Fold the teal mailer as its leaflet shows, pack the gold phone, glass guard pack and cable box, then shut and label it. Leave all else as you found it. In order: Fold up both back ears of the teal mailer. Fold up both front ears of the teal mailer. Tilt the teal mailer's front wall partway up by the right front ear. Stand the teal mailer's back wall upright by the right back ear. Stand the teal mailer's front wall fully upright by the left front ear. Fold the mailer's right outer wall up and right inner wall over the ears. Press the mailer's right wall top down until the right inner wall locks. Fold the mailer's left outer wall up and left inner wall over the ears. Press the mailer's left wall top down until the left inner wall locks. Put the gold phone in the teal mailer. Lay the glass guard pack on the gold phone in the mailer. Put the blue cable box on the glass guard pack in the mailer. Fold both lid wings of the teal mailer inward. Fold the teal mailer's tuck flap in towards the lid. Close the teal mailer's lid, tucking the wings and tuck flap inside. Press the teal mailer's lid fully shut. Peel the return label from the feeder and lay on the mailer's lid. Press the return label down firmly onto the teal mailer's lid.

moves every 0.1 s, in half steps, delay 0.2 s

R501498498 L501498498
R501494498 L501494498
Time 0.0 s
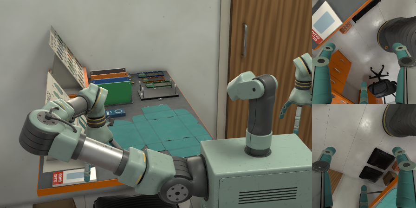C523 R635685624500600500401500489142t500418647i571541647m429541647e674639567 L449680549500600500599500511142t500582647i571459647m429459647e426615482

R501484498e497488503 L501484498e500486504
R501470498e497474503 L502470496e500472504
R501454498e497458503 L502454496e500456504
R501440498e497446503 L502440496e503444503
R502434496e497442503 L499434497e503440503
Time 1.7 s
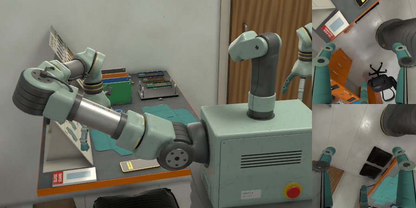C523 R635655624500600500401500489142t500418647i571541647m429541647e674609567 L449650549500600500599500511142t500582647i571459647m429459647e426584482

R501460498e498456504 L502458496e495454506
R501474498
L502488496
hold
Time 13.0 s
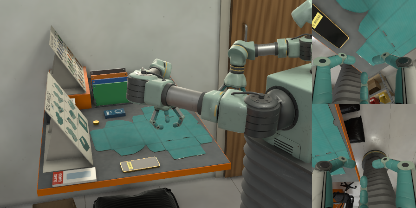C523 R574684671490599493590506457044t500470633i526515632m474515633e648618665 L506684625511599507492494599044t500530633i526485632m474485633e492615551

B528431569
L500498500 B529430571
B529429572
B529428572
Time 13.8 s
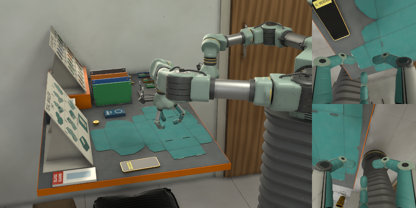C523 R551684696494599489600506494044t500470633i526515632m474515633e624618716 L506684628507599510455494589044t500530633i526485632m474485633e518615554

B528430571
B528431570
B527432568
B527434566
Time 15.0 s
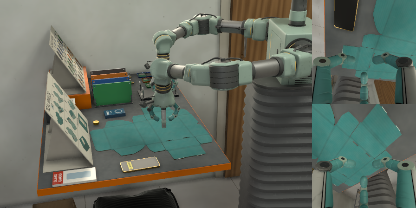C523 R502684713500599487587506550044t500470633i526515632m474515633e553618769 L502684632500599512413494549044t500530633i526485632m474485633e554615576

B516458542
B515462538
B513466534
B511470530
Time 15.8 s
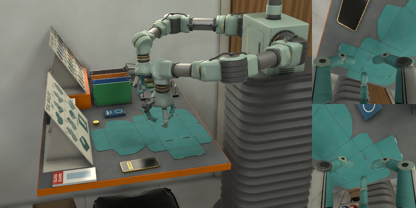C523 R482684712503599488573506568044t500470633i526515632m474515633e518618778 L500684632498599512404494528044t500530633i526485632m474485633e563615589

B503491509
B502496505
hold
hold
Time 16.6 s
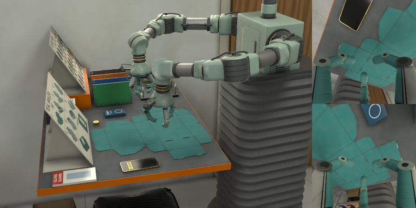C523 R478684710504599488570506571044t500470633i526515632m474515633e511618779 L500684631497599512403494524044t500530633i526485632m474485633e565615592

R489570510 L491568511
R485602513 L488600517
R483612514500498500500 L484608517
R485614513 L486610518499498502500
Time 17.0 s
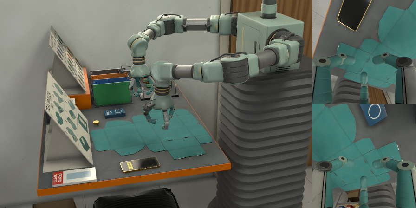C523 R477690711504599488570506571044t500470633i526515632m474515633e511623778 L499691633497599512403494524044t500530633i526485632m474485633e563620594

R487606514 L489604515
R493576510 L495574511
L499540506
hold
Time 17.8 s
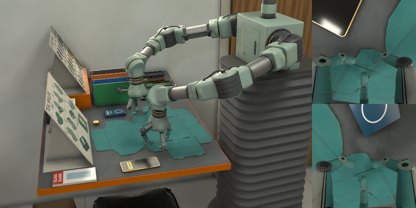C523 R473712714504599488569506572044t500470633i526515632m474515633e512635776 L496712636496599512403494523044t500530633i526485632m474485633e560632599

R503498499
R503496497
hold
R504496500
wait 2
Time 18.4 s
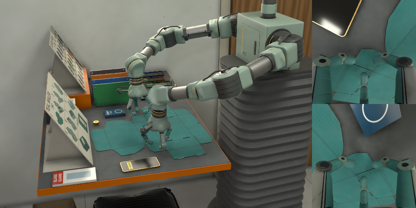C523 R474712713504599488569506572044t500470633i526515632m474515633e512635775 L496712636496599512403494523044t500530633i526485632m474485633e560632599

hold
R503512503 L503512499
R503524503 L503524499
R503530503 L502530501
R503524499 L502526505
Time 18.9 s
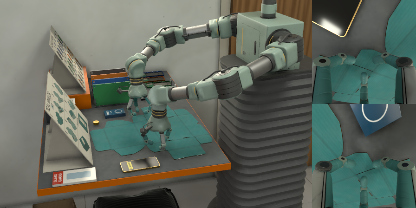C523 R474714714504599488569506572044t500470633i526515632m474515633e512636775 L496714635496599512403494523044t500530633i526485632m474485633e560633600

R504514491 L499514513
R508504482 L497504521
R508494482 L498494519i500500501
R508486488497500501500 L501486513
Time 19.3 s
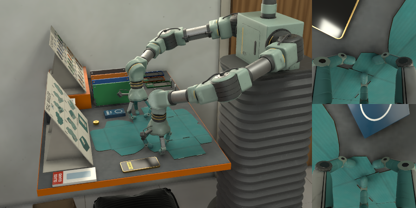C523 R474717713504599488569506572044t500470633i526515632m474515633e512637774 L496717637496599512403494523044t500530633i526485632m474485633e559635601

R506478492496500500500i499500501 L500478509504502502500
R505472494494500499500i497499500 L500472509506502501500
R506466492495500498500 L500466511508500501500i496502499
R508460488493500497500i495498499 L501460513508500501500i495503499
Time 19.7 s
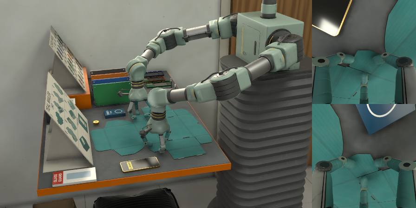C523 R474715711504599487569507572046t500470633i529517634m474515633e512637774 L495715638496599513403493523046t500530633i529483634m474485633e559634601

R508456482490500498500i494497498 L500456520509500504500i494504498
R510452478488500497500 L498454523509500504500
R513452471488498497500i491495497 L495452531512500503500i492505496
R515452463488498497500i490494496 L494452539512500503500i490506496
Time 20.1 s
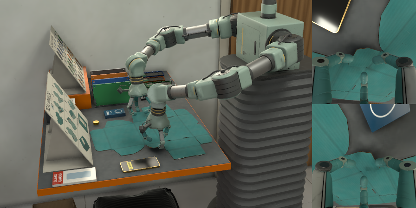C523 R475709710505598483570509571048t500470633i531518635m474515633e512634776 L495709640495598517403491523048t500530633i531482635m474485633e559631599

R517456453486498496500i488493496 L489456548514502504500i489506496
R520462445485500495500i488493496 L488464556515502505500i489507496
R521474439485500495500i490494497 L487472562516502503500
R521484439485500495500i495497500 L486484560516500503500i495503501
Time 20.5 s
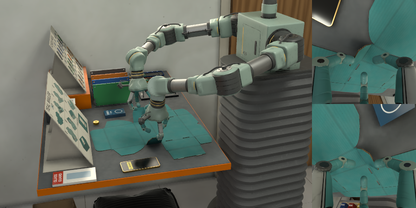C523 R476702705506597478570512571044t500470633i526515631m474515633e512632776 L493702645493597522403488522044t500530633i526485631m474485633e559629599

R517498446485500495500 L487498553514500502500i499500502
R519510454486500496500i502501503 L489512548514500504500i502499503
R517522457i504502504 L493522545i504498503
R518530455i506503504 L490530546i507497504
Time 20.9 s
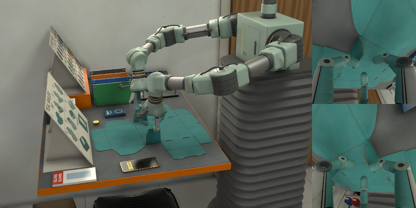C523 R479700694509595469570516569037t500470633i517510629m474515633e511634772 L490700655491595531404484521037t500530633i518490629m474485633e557631603

R515534456i507504504 L490532546i507497503
R514534458i506503502 L490536542i505497502
R512536468 L493536534i504497502
R511536474i504502501 L497538527i503498501
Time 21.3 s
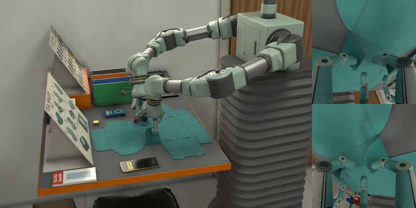C523 R481705687509594467570517569043t500470633i525514633m474515633e512638767 L488705662491594533404483521043t500530633i525486633m474485633e554635608

R507532484i503502500 L498532519
R505526489i502501500 L500524511
R504498495 L502498505
R501468503 L503468497
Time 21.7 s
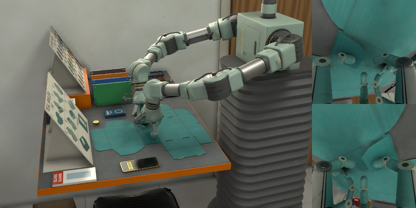C523 R482711684509594467570517569045t500470633i527516633m474515633e512641763 L487711666491594532404483521045t500530633i527485633m474485633e553639612

R498442519i500501500 L508444482
R493434536i499500500 L514432465
R490438551 L518436451i499500500
R493446560i499499500 L526444446
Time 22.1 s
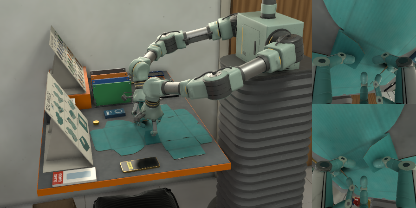C523 R482705686509594467570517569045t500470633i528516633m474515633e511638766 L488705664490594532404483521045t500530633i528484633m474485633e554635609

R524460572504498500500i499499500 L558462458496500498500i498501499
R562474583510500502500 L596480477490500498500
R597498587514500504500 L625502486486500496500
R610518587515500505500 L640518486485500495500
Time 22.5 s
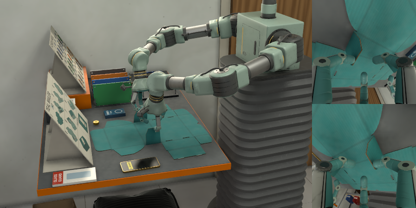C523 R482698695509594468570517569044t500470633i527515633m474515633e511634773 L493699657491594532404483521044t500530633i527485633m474485633e557631602

R615532585516500503500 L643534483485500495500
R614540584516500503500 L643538485485500493500
R614538584514500502500 L644536486485500493500
R615534585514500502500 L644532488485500493500
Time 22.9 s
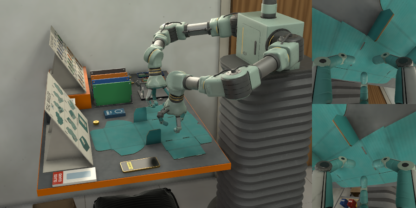C523 R501702711506597477570512571044t500470633i526515633m474515633e516633791 L518703654493597522403487522044t500530633i526485633m474485633e568630589

R613538581514500502500 L638536485485500495500
R602544575515500505500 L626544484486500496500
R572536550 L589536487491500496500
R539520526
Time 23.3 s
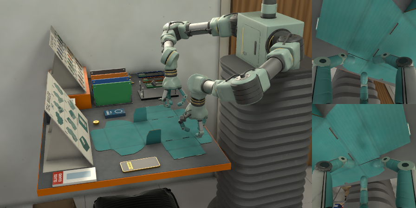C523 R517708723504599484570508571044t500470633i526515633m474515633e520634800 L538708652495599515403492523044t500530633i526485633m474485633e574631585

hold
hold
hold
hold
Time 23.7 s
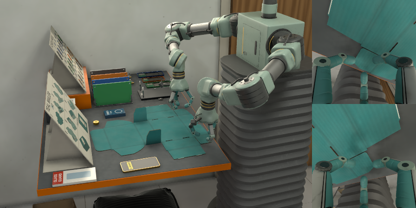C523 R523712728503599488570507571044t500470633i526515633m474515633e522637804 L546712650497599512403494523044t500530633i526485633m474485633e578634582

R502512501 L503512499
R502524501 L501526498
R502532501 L501532498
R501526498 L499526502
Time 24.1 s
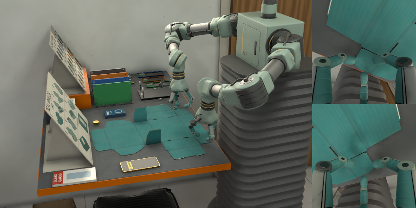C523 R524714728503599488570507572044t500470633i526515633m474515633e523638803 L546714650497599512403494523044t500530633i526485633m474485633e578635583

R505516489 L497514512
R508504482 L497504521
R508494482 L497494521
R506486487498500499500i500500501 L499486513
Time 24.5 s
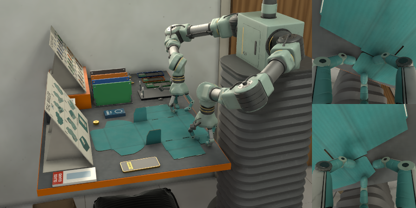C523 R524717727503599488569507572044t500470633i526515632m474515633e522640802 L546717651497599512403494523043t500530633i525485632m474485633e577637584

R504478491496500498500 L499478508504502502500i499500501
R505474494495500498500i497498500 L501472507505502502500
R506466492493500497500i495498499 L500466509507500503500i496502499
R505462489492500499500i494497498 L499462513507500503500
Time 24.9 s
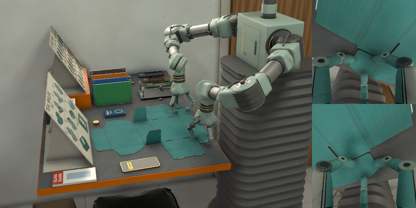C523 R524715726504599487570507571047t500470633i530517634m474515633e522639801 L545715653497599513403494524047t500530633i530483634m474485633e576636584

R507456484490500498500 L497458516509500504500i494504498
R507454479490500498500i492495497 L496454523510500502500i492505497
R510452472488498497500i491495496 L493452530512502503500i490506496
R512454464488498497500i489494495 L492452538514502504500i489506496
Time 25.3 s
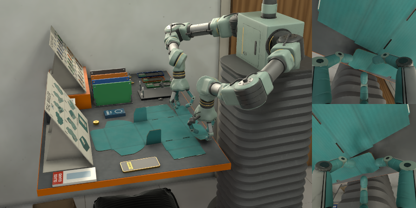C523 R525709724505598483570509571048t500470633i532518635m474515633e522637803 L545709654495598517403491523048t500530633i532482635m474485633e577634583

R514458454486498496500i488493495 L488456545514502504500i487507495
R517462446485500495500i488493496 L487462553515500505500i487508496
R519472443485500495500i490494498 L485472559515500505500i488507497e476502520
R517482442485500495500i495497501 L484482561515500505500i494504500
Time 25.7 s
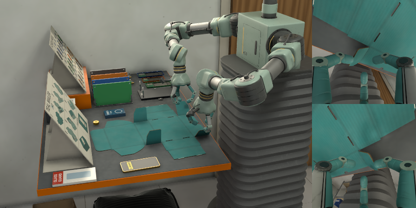C523 R527701718506597477570512571042t500470633i523514629m474515633e521635801 L543701660493597523403488523042t500530633i524486629m474485633e575632584

R517496448485500495500i499499502 L486496555515500505500i498501502
R516510455486500496500i501500503 L489510548514500504500i501499503
R517522457490500498500i504501504 L491522544i504498503
R516530455i506503505 L493530545i506497504
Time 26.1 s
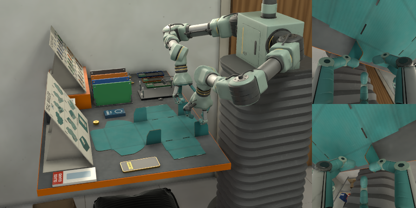C523 R529700709509595469570516570037t500470633i517510628m474515633e519638797 L540700669491595531404484521037t500530633i517490629m474485633e572634587

R514534454i507504504 L491534544i507496504
R512536459i506504502 L490536542i506497503
R512538468i505503501 L492538533i505497502
R511536474 L495538526i504498501
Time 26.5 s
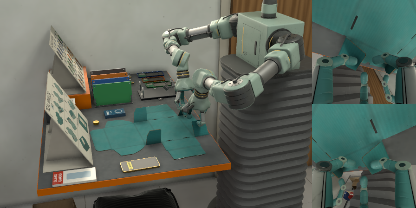C523 R531705702510594467570517569042t500470633i524514633m474515633e518644791 L538705677491594532404483521042t500530633i524486633m474485633e568639592

R508534482 L498534519
R507524490i502501500 L500524511
R503498497i501501500 L502498505
R501468503 L503468497i501499500
